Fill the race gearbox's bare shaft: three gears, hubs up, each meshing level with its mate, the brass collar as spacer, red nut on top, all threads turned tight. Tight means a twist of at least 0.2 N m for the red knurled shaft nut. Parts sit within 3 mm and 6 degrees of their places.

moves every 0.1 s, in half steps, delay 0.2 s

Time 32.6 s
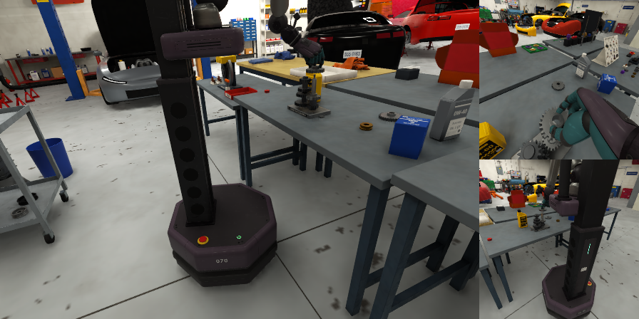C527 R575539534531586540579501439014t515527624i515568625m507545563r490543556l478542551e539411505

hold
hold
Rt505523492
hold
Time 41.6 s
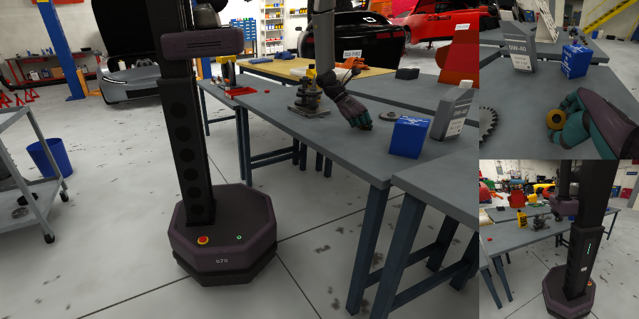C527 R612590479552585508514500401023t516520624i515572625m507543572r490540563l479539558e563461491

Rm500500497r500500497l500500498
Rm500500497l500500498
hold
Rm500501498r499501499l500501499
hold
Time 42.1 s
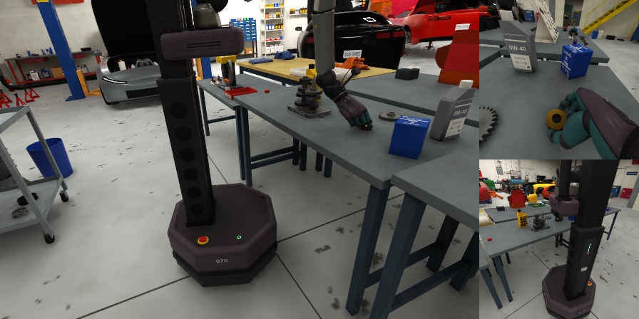C527 R612590479552585508514500401024t516520624i515573625m507543566r491540559l479539554e563461491

hold
R499490498r500502499l500501499
R499476498
R498452501
R494428506502498499500t501509498i501491498m500500499
R483404522502490499500
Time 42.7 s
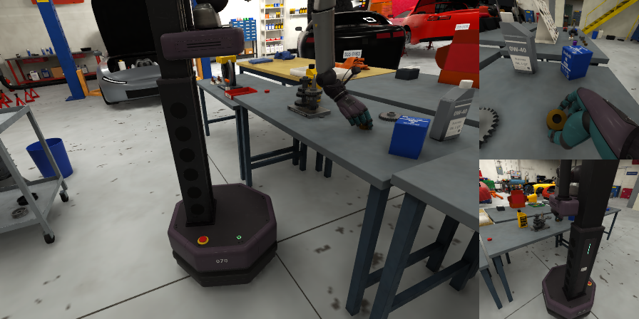C527 R612588479552585508514500401024t515520624i515573625m507544565r490542557l478541552e563460491

R469394541500480500500t502510498i501490498r500501499e475398501
R455392561500470500500t502512498i501489498m500501499l500501499
R449396574500464500500t502513498i501487498
R445398579500462500500t502515497i502486497
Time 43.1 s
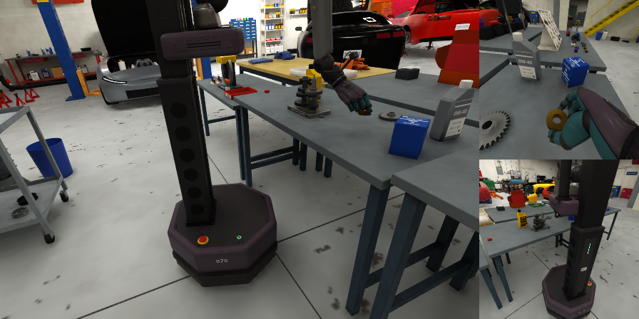C527 R609573483552585512521501402024t515520624i515573625m507544564r490543557l478541552e561447491

R445400581500462500500t501516497i502484497r500500499
R443402580500462500500
R445404581500462500500
R442412585500460500500
